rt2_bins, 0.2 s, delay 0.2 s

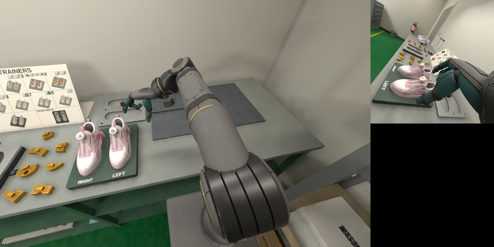R 377 234 1062, -11 37 -92, 40 87 30, 48, tips 12 -2 104, 13 80 106, 5 37 62. Base. Head -12 48. Camera 16 143 1388, 66 -14 -74, -21 -98 0

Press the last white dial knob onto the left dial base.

1 128 128 128 128 128 128 104 128 128 128 128 128 128 128 128 128 128 128 128 128 128
